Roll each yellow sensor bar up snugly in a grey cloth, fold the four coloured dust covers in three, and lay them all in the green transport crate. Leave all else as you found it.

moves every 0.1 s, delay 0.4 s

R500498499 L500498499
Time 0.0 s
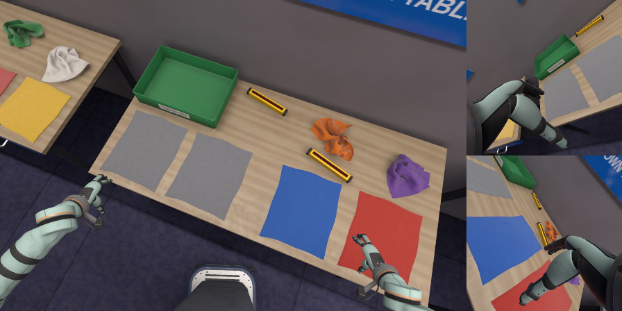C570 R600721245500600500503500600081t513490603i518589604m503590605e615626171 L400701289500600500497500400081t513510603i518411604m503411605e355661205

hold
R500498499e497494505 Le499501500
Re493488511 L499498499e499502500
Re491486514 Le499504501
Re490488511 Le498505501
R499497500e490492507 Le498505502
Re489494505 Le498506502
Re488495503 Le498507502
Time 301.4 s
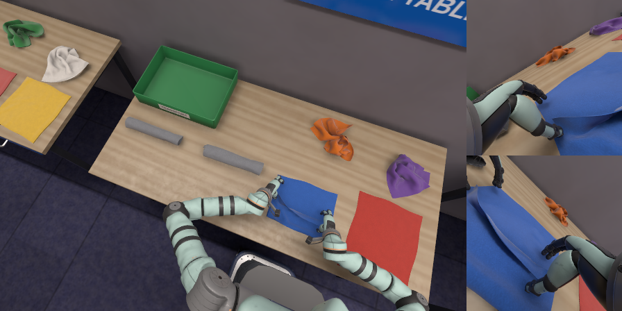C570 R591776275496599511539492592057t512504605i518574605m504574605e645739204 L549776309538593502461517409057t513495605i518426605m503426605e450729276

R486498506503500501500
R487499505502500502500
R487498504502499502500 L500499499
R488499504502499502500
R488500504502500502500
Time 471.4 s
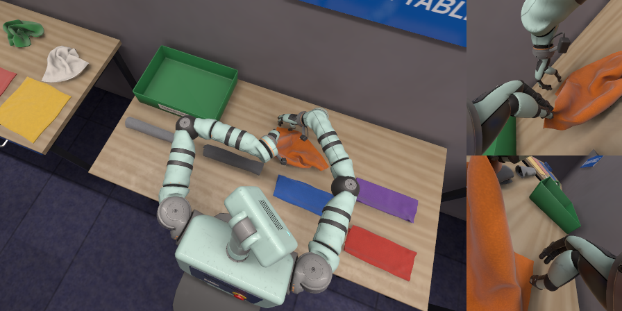C570 R560770381497600502418497557033t512516604i518562606m503562605e594721297 L541746351502600505461506408000t511465606i518459605m502458606e459710351

R499504497
hold
hold
hold
Rt502500500
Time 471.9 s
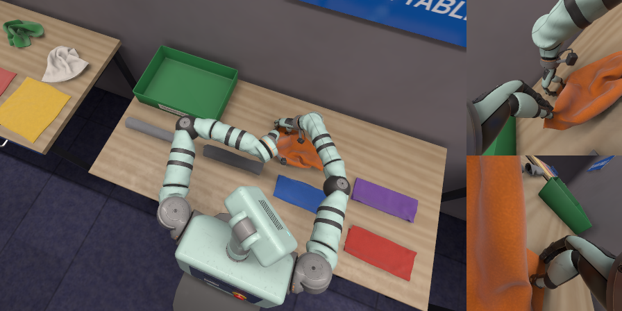C570 R558777380498600502416498554032t512517605i517561606m504562605e592725298 L541746351502600505461506408000t511465606i518459605m502458606e459710351

Rt502502500i500498500m500499500
R499501499t501506500i500494500m500495500
R497501500i500493500
R497501500i500493500m500495500
R497501500t501506500i500493500m500495500
R496502501t501506500i500493500m500495500
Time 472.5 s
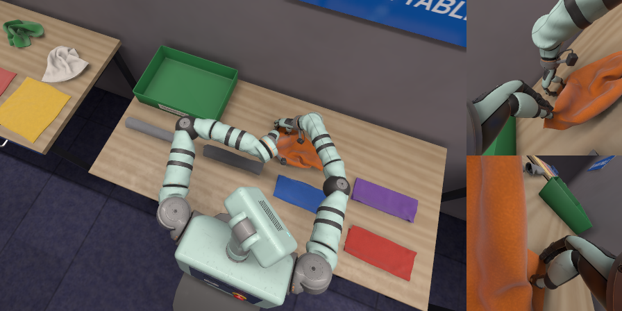C570 R558777380499600502416498554031t512517605i517560606m504561605e591725298 L541746351502600505461506408000t511465606i518459605m502458606e459710351

R496501501i500493500m500495500
R497501500t500506499i500493499m500495500
R497501500t500506499i500493499m500495500
Rt500506500i500493499m500495500
R499501499m500495500
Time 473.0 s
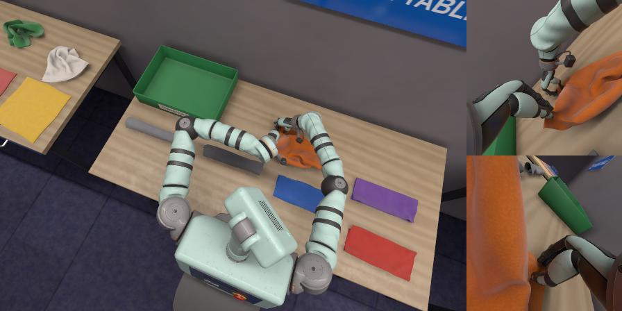C570 R557777381498600502416498554016t513523605i517550606m504553605e589725299 L541746351502600505461506408000t511465606i518459605m502458606e459710351

R499501498t500504500i500495499m500495500
Rt500506500i500496499m500495500
Rt500507500m500495500
Rt500502499m500495500
Rt501506498m500499499
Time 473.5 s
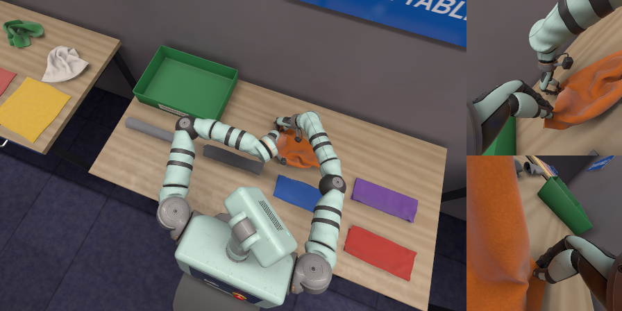C570 R556777382498600502416498554003t513529605i518542605m504546605e588725299 L541746351502600505461506408000t511465606i518459605m502458606e459710351

Rt501513496i499492497m500496498
Rt502519494i498489495m500495497
Rt502522492i498487494
Rm501494497
hold
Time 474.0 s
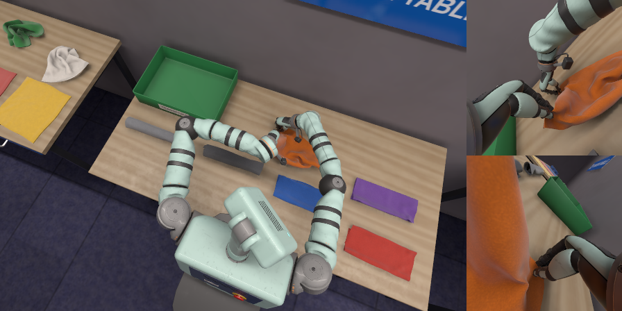C570 R556777382498600502416498554000t512529605i518541605m504542605e588725299 L541746351502600505461506408000t511465606i518459605m502458606e459710351

hold
R500496498
R500491497500501500500
R500484497500503501500
R502479496500504501500
R505478494500505501500
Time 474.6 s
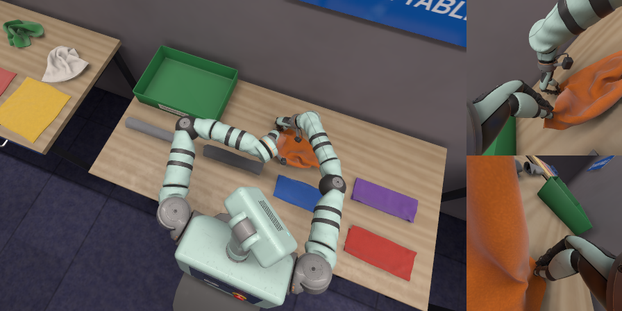C570 R556777382498600502416498554000t512531605i518541605m504542605e588725299 L541746351502600505461506408000t511465606i518459605m502458606e459710351

R507480492500507501500
R508485493500507500500
R506489494500505500500
R503494495
L499499499
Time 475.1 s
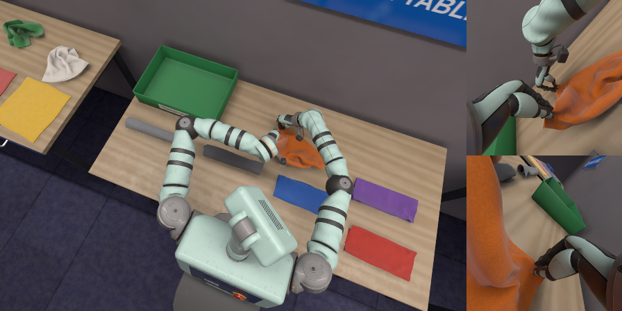C570 R557769381497600502420497560000t512531605i518541605m504542606e596719296 L541746351502600505461506408000t511465606i518459605m502458606e459710351

hold
hold
hold
hold
R503493497501503500500 L499497499
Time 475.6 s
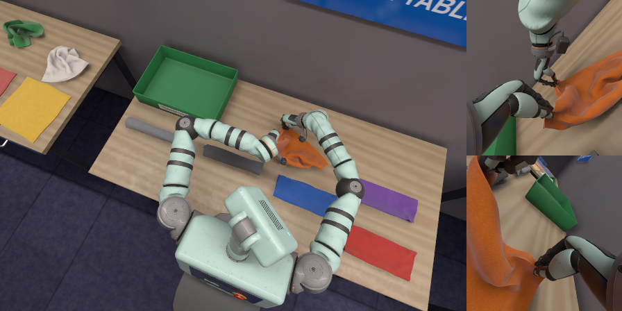C570 R560765379497600502424497565000t512531605i518541605m504542606e600717294 L541746351502600505461506408000t511465606i518459605m502458606e459710351

R507486495501507500500 L498496500
R511479492500510501500 L497494501500501500500
R513473490500512501500e515478489 L497492501
R513471490501513500500 L496490503500501500500
R513472491501514500500 L495488504500502500500
R512473491500514501500 L495488505
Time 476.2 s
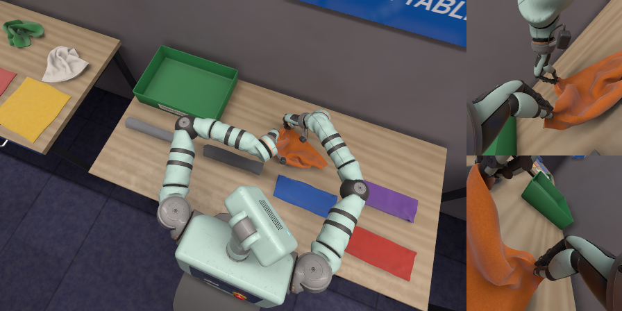C570 R562762378497600503429496570000t512531605i518541605m504542606e602715293 L540746352502600505461506408000t511465606i518459605m502458606e459710351

R510472491500514501500 L495487506500501500500
R509472491501515500500 L495485508501502500500
R508473491501515500500 L494482509501502500500
R507473490501515501500 L492480511501502499500
R507472490501515501500 L491479514501503499500
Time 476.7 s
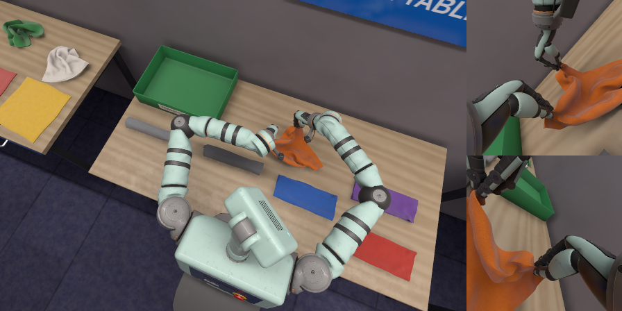C570 R569747373497600505449495586000t512531605i518541605m504542606e611702285 L538740354502600505459505409000t511465606i518459605m502458606e456708351

R506472490502515500500 L491477516502503499500
R505473491502515500500e497477491 L492475518503503499500
R505474492502515500500 L493474519503503499500
R505474493502516500500 L494475519502503499500
R505474495502516500500 L496476518502503499500
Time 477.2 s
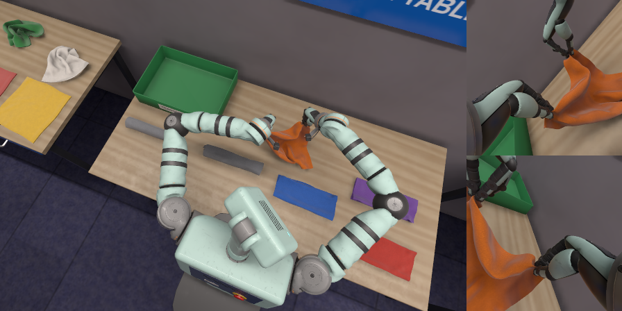C570 R574731368498600509479491597000t513531605i518541605m504541606e615687276 L534729362504600507454508411000t511465606i518459605m502458606e449704350

R506475496502515500500 L497477518503503499500
R505476499502515499500 L499477518503503498500
R504477502502516499500 L502478517503503498500
R504476505502517499500 L503479518503503498500
R505477506502517499500 L503479518503503499500
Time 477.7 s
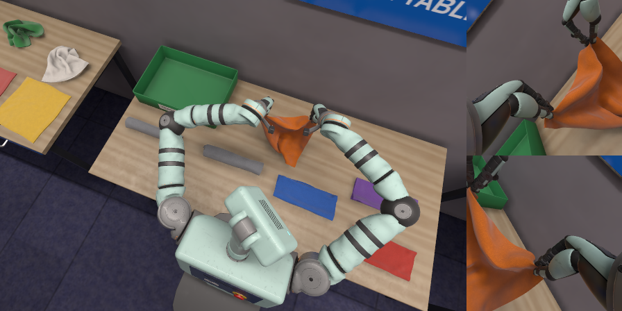C570 R577719365501599513506487599000t513531605i518541605m504541606e613678272 L532718372506599510450511414000t510466606i518459605m502458606e447702350

R504478508503516499500 L503480518503502498500
R505479510503515498500 L504480519503502498500
R506481511503513498500 L505481520504502498500
R506483512504512498500 L506483521504501498500
R507484516504510498500 L508485522504500498500
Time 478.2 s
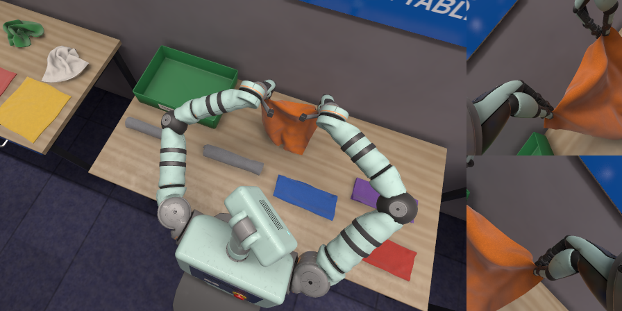C570 R581706369507599516539483591000t513531605i518541605m504541606e604668274 L534705384510599514445517418000t510466606i518460605m502458606e450700350

R509485519503509497500 L509486522504500497500
R508490517503507497500 L509489519
R505493513503504498500 L506492514503499499500
R503496506502502499500 L503495506
R501498500 L501498500501500499500
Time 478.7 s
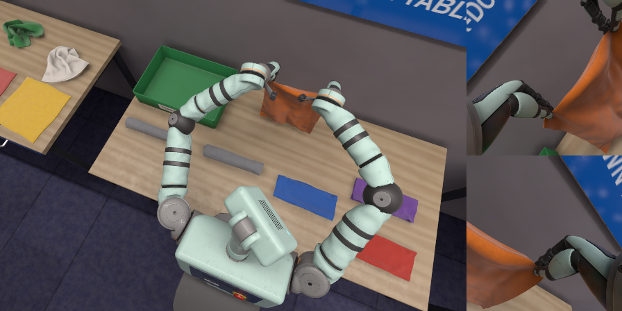C570 R585697378514597519557477579000t513531605i518541605m504541605e594666281 L538697397514597519444523420000t510466606i518460605m502458606e458698349

L500498498
hold
hold
hold
hold
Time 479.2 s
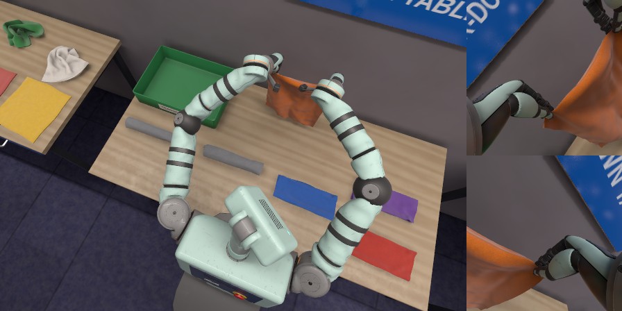C570 R587695381516596521559474576000t513531605i518541605m504541605e591667283 L540695401515597521445526421000t510466606i518460605m502458606e461697349

hold
L500498497
hold
hold
hold
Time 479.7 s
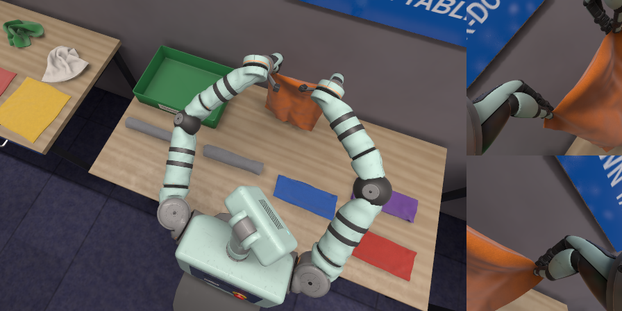C570 R587695382516596521559474576000t513531605i518541605m504541605e591667283 L540695402515597521445526421000t510466606i518460605m502458606e461697349

hold
hold
hold
hold
hold
